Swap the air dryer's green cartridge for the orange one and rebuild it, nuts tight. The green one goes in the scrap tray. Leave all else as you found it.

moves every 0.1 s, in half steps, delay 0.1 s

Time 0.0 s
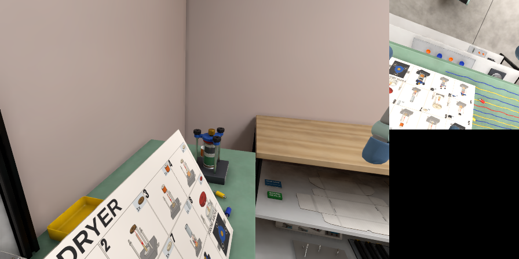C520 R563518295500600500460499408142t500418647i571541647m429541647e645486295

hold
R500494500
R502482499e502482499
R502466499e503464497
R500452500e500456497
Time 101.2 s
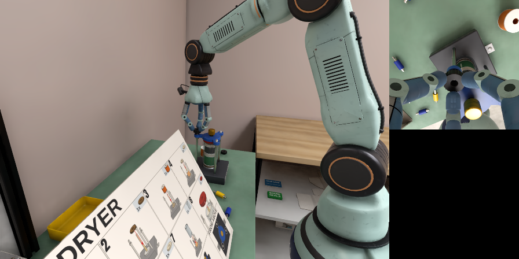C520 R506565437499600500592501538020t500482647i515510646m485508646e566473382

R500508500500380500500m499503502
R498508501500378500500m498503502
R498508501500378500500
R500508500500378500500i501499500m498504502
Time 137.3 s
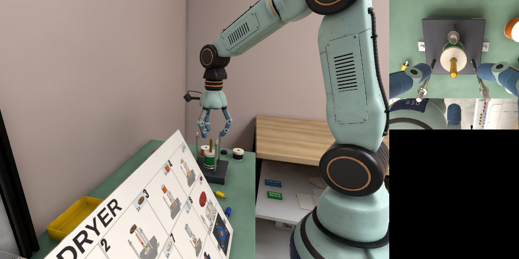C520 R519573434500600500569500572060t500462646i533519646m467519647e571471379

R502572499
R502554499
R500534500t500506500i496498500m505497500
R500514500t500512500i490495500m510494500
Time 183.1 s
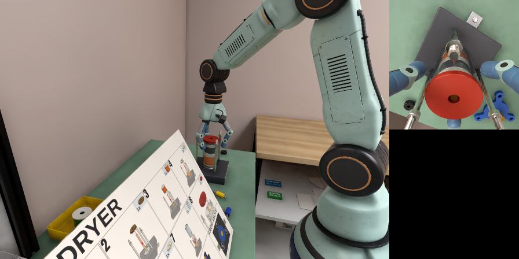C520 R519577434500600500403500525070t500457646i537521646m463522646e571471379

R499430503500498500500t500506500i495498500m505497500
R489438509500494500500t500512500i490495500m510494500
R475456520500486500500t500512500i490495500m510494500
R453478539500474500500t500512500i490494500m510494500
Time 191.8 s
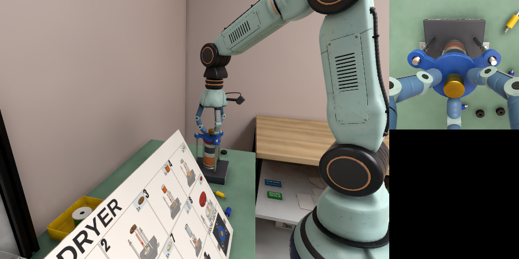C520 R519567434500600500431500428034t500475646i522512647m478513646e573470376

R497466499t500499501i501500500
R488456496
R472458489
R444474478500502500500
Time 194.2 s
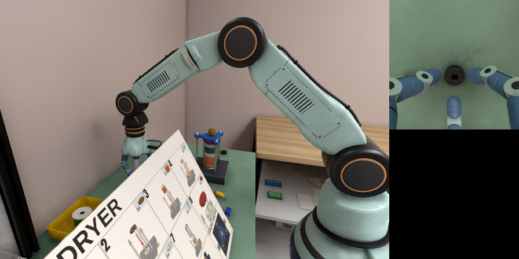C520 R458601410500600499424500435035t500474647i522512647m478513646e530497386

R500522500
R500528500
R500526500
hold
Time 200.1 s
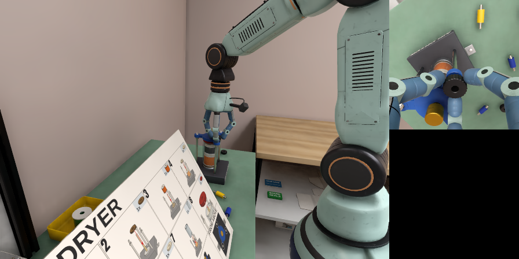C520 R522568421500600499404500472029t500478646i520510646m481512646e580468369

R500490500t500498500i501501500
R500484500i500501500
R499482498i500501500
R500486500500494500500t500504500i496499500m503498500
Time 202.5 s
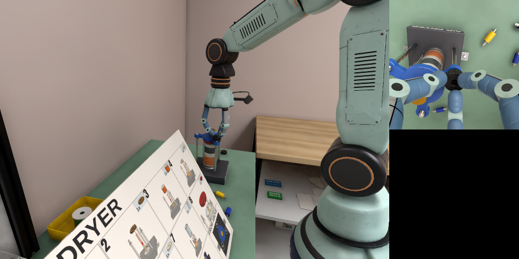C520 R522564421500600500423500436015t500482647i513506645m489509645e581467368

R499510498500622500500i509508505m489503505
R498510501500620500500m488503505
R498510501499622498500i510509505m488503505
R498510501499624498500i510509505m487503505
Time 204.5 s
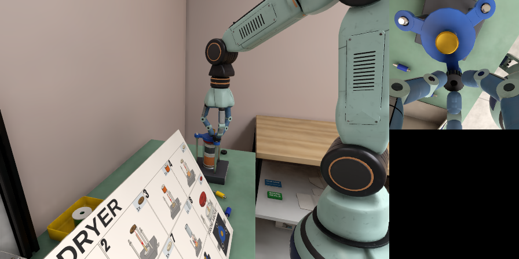C520 R522564422500600499590500456020t500482647i516509647m486509646e581468368

Rm482508506
hold
R500510496502502499500t500498500i502501500m479510506
R500504496
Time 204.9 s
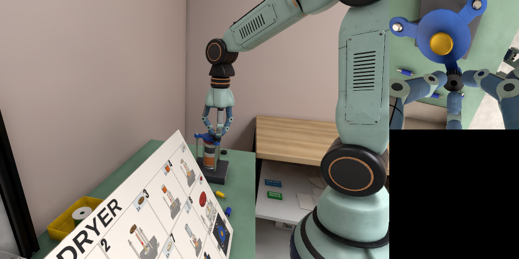C520 R522564422500600499588500452020t500481647i516509647m485509646e581468368

R501500497500494500500m478511506
R500496500501452502500m502499499
R500496500501408502500m513494496
R500500500500386500500m514493496
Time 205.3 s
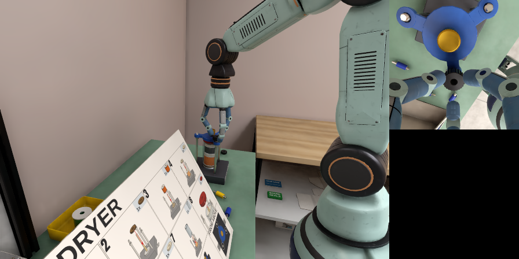C520 R522564421500600500597500475034t500480647i518510647m470516651e581468368

R498500501500382500500m509496497
R498500501498382501500
R500500500498382501500
R500500500500384500500
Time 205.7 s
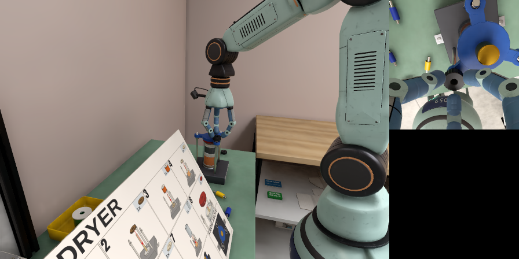C520 R522564421500600499573501568025t500480647i518510647m482511647e581468368

R500500500500382500500
R500500500500382500500
R500500500500380500500
R500500500498382501500
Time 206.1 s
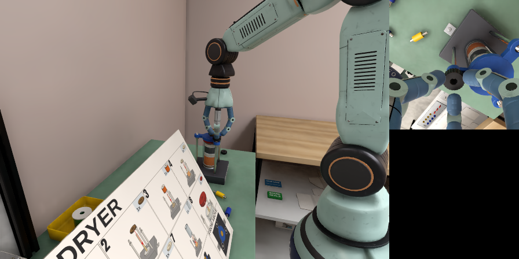C520 R522564421500600500504500600025t500480647i518510647m482511647e581467368

R500500500498382501500
R500500500500384500500
R500500500500382500500
R500500500500382500500
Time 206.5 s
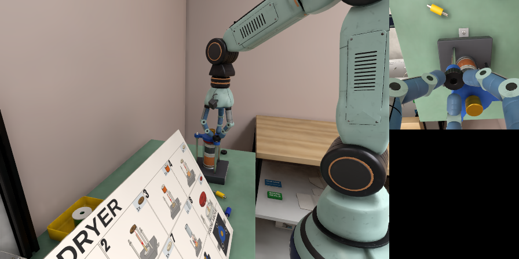C520 R522564421500600500418500557025t500480647i518510647m482511647e581467368

R500500500500382500500t500502499i498499499m501499499
R500500500500382500500t500505498i493497497m506496497
R500500500500382500500t500501500i499500500m501499500
R500500500500382500500t500505498i493496497m507496497
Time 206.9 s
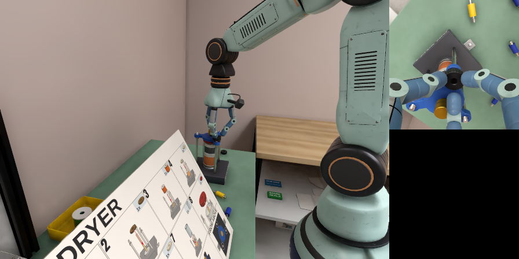C520 R522564421499600500404499472018t500483646i514508645m485508645e581467368

R500500500500380500500t500510496i488493494m512493494
R500500500500382500500t500499501i502501501m499501501
R500502500500382500500
R500502500500384500500
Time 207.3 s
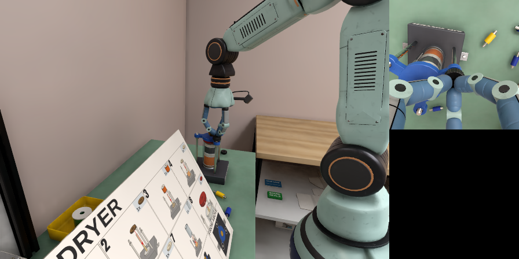C520 R522564421500600500452499412009t500486645i510506644m490506644e581467368

R500500500500380500500
R500500500500380500500t500499500
R500500500500390500500
R500506500500432500500
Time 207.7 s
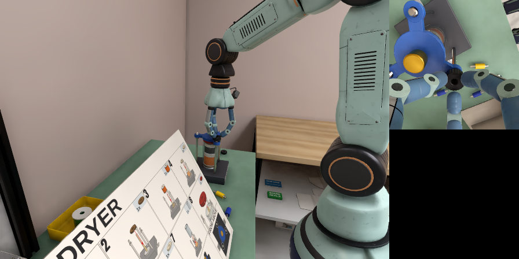C520 R522564421500600500538500407020t500482647i516509646m485509646e581468368

R500510500500484500500
R500508500500546500500
R502506499500594500500
R500504500500616500500
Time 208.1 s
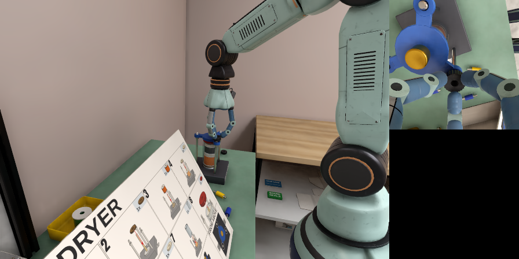C520 R522565421500600500524500403020t500482646i516508646m485509646e581468368

R500504500500620500500
R500504500500620500500m498499501
R500504500499622498500
R500504500499624498500i499501500
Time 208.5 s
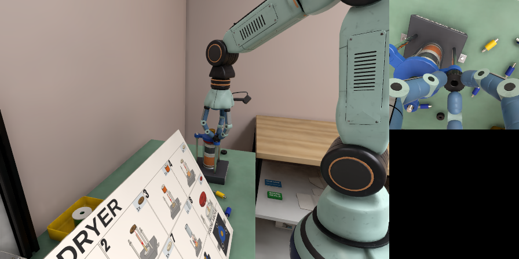C520 R522565421499600500439499421020t500482646i516508646m485509646e581468368

R500504500502622499500
R500504500502620499500i499502501m498500502
R500504500500620500500
R500504500500620500500
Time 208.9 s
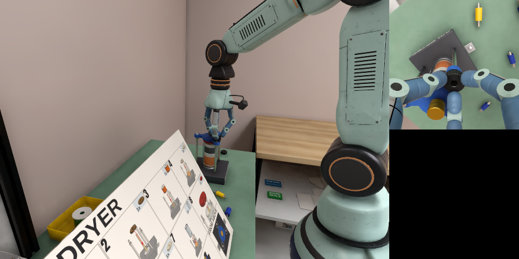C520 R522565421500600500401500486020t500482647i516509647m485509647e581468368

R500506500500622500500m497500501
R500506500500622500500
R501504502500620500500
R501504502500620500500
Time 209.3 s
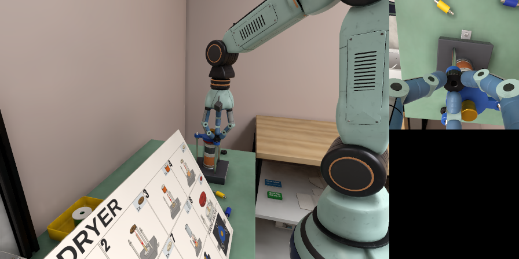C520 R522565421500600500436500577020t500482647i516509647m484509647e581468368

R500506500500620500500
R500504500500622500500
R500504500500620500500m500499500
R501504502500622500500
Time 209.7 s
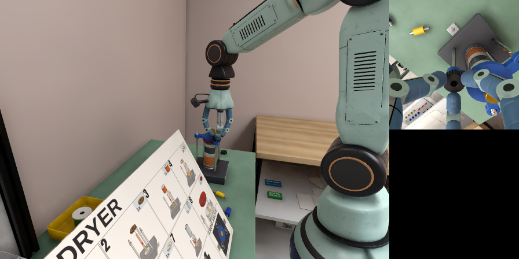C520 R522565421500600500508500600021t500482646i516509647m483509648e581468368

R501504502500624500500
R500504500500620500500m501499499
R500504500500622500500i499502500
R500504500499622498500
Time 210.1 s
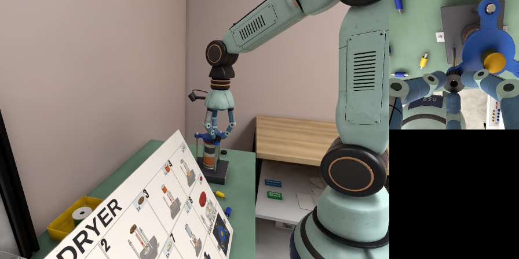C520 R522565421499600500589501546021t500482647i515509647m483509647e581468368

R500504500499620498500m502499499
R500504500502620499500
R502504499502612499500
R502504499500572500500t500500501i500501500m502499499
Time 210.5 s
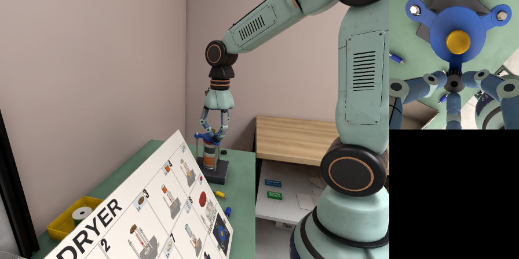C520 R522566421500600500593500462021t500482646i515509647m483509647e581468368

R500504500500528500500m503499499
hold
hold
R502498499t500498500i502502500m500500499
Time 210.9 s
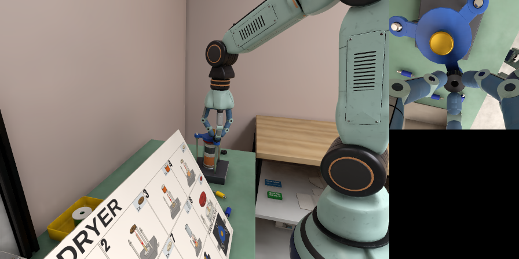C520 R522566421500600500588500452021t500482647i516509646m484510647e581468368

R503492501499492498500t500497499
R501494502500452500500t500497500
R498498501498408501500t500499500i501500500m498501501
R500500500498386501500
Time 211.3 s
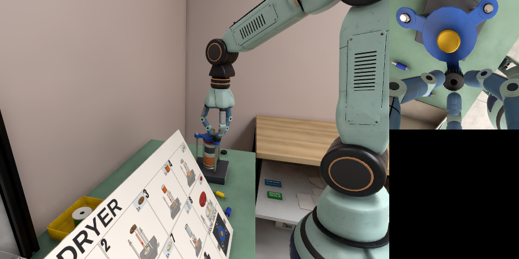C520 R522565421500600500597500475024t500479647i518511646m484509646e581468368

R500500500500382500500i500499500
R500500500500384500500
R500500500500382500500
R500500500498380501500
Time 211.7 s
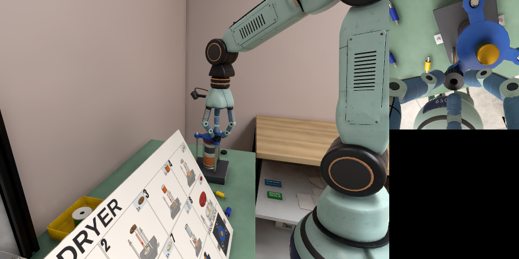C520 R522565421500600500574500568025t500479647i518510646m482510647e581468368

R500500500498380501500
R500500500500382500500
R500500500500380500500
R500500500500382500500
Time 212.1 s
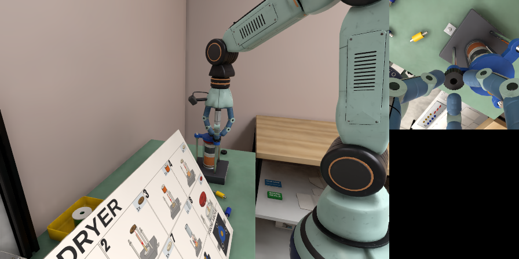C520 R522564421500600500504500600025t500479647i518510646m482510647e581468368

R500500500498382501500
R500500500498382501500
R500500500500382500500
R500500500500382500500
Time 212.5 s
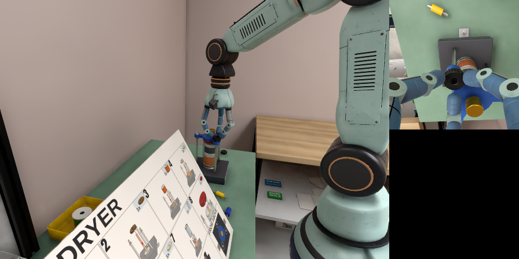C520 R522564421499600499425500566025t500479647i518510646m482510647e581468368

R500500500500380500500t500501500m501500500
R500500500500382500500t500506498i493496497m507496497
R500500500500382500500t500502500i498499500m502499500
R500500500500382500500t500507497i492495496m508495496
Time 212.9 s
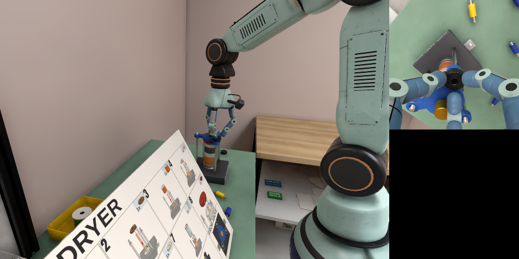C520 R522564421500600500404500471017t500483646i514508645m486508645e581467368

R500500500500382500500t500499500i502501501m498501501
R500500500500382500500t500498501i502501502
R500500500500380500500
R500500500500382500500t500499501
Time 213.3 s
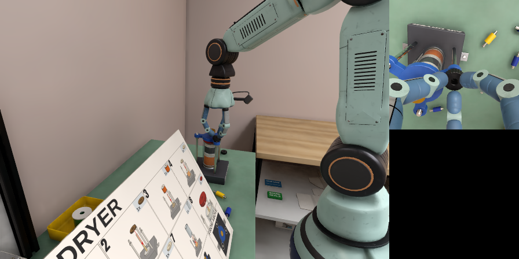C520 R522564421500600500462500408019t500482646i515509647m485509646e581467368

R500500500500380500500
R500500500500382500500
R500502500500390500500
R500506500500432500500
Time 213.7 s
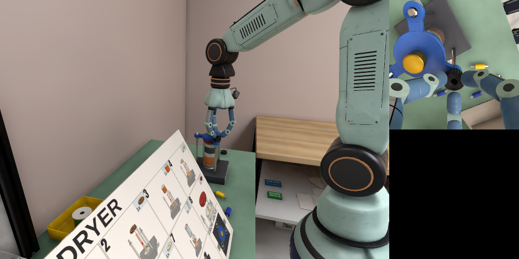C520 R522565421500600500546500411020t500482647i516509647m485509646e581468368

R500510500500482500500
R500508500500544500500
R500506500500594500500
R500506500500616500500
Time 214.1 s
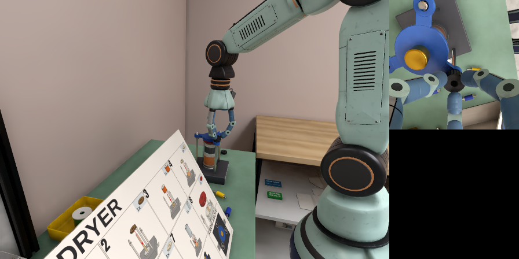C520 R522565421500600500523500403020t500482647i516508647m485510646e581468368

R500504500500620500500i499501499m499499501
R500504500499620498500
R500506500499622498500
R500506500500622500500m498499501
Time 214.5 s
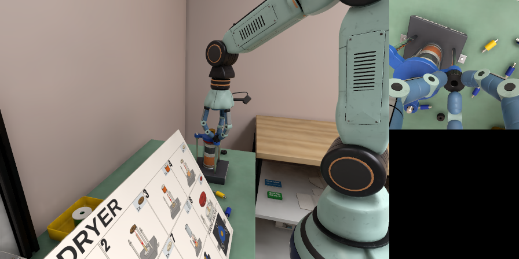C520 R522566421500600499439499420020t500482647i516509646m486509646e581468368

R500504500502622499500
R500504500499622498500
R500506500500620500500
R500504500500620500500m497499502
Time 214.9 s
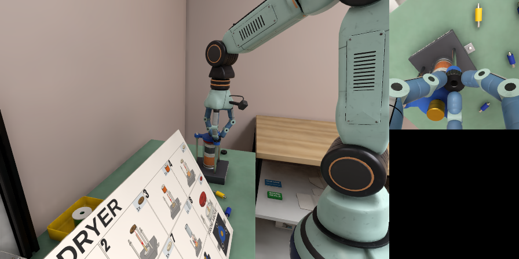C520 R522566421500600500400500497020t500482647i516509646m485509646e581468368

R500504500500622500500
R500506500499622498500i498501501
R500504500499620498500
R500504500500620500500
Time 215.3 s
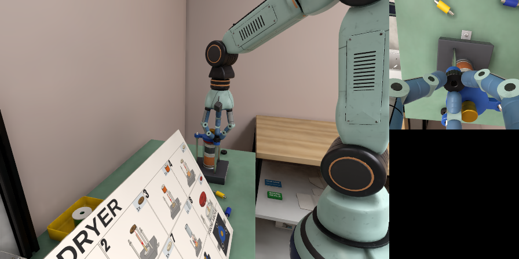C520 R522566421500600500427500569020t500482647i516509647m485509647e581468368

R500506500500622500500
R503506501500620500500
R501506502500620500500
R500506500500622500500i499500499m497499500
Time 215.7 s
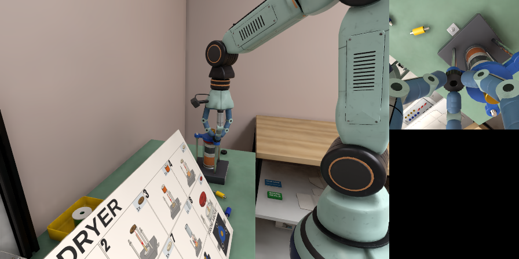C520 R522566421500600500508500600020t500482647i515509647m485509647e581468368

R502504499500620500500
R502504499500624500500t500501499m498500500
R500504500499622498500m498500501
R500504500499622498500
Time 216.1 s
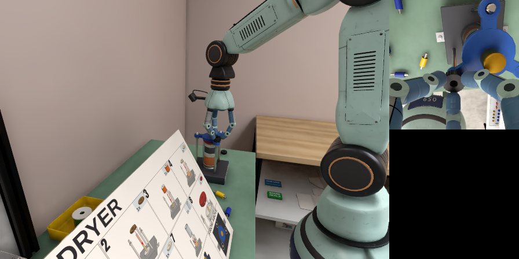C520 R522566421499600500583501556021t500482646i516509646m483509647e581468368

R500504500502622499500
R502504499502622499500m500500501
R502504499500612500500m501500500
R500504500500570500500t500501500
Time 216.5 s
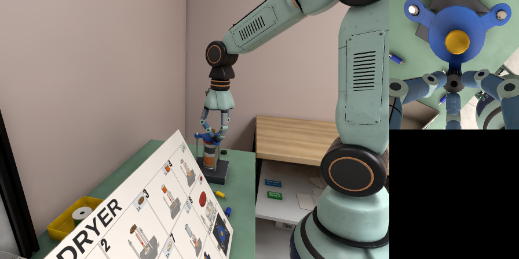C520 R522566421500600500596500471021t500482646i516509646m482509647e581468368

R500504500500528500500
Rm502499499
Ri499500500
R500502500t500498500i501502500m500501499
R500498500m499501499
R500492500499494498500t500497501i502502501
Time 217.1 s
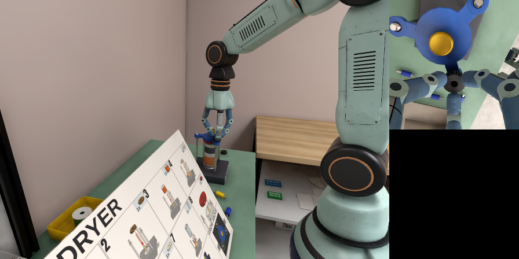C520 R522566421499600500588500452022t500482646i516509646m483510647e581468368

R500492500500452500500
R500498500500406500500t500499500i501500500
R500500500500386500500
R500500500500382500500
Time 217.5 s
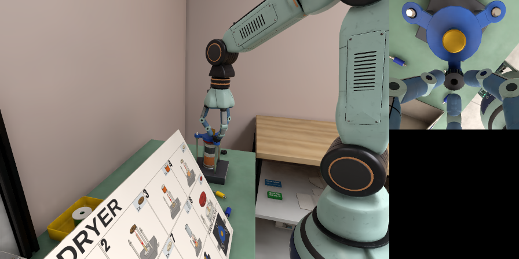C520 R522565421500600500599500486026t500479647i518511647m482510646e581468368

R500500500498380501500
R500500500498382501500
R500500500500380500500
R500500500500382500500
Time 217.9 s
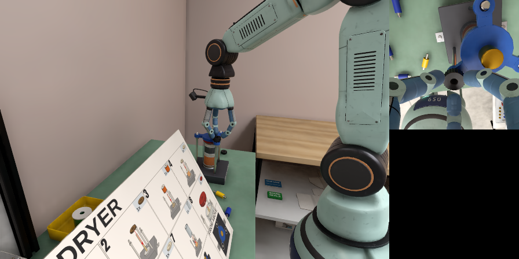C520 R522565421500600499573501568026t500479646i518511647m482510646e581468368

R500500500498382501500
R501500502498382501500
R500500500500382500500
R500500500500382500500
